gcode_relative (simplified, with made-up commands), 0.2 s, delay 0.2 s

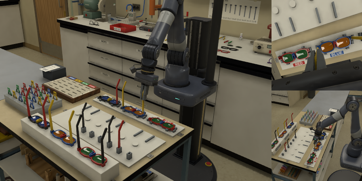R 455 70 117, 22 0 -98, -2 -100 0, 4. Base. Camera 1452 892 730, -69 -60 -41, -66 75 1

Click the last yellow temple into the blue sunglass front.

G91 G1 X-0.5 Y0.5 Z-8.6 A0.0 B0.0 C0.0 S0.0
